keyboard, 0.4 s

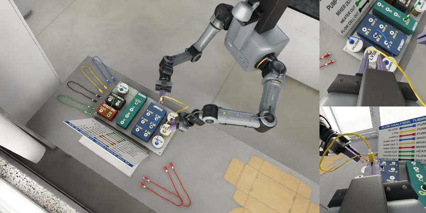R 63 1327 657, -16 0 -99, -99 0 16, 4. L 122 1347 512, -59 80 9, 17 1 99, 24. Base. Camera 2249, 4 91 42, 100 -4 0

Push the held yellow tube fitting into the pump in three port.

R> x4 L> a5 r79 w56 q1 l1
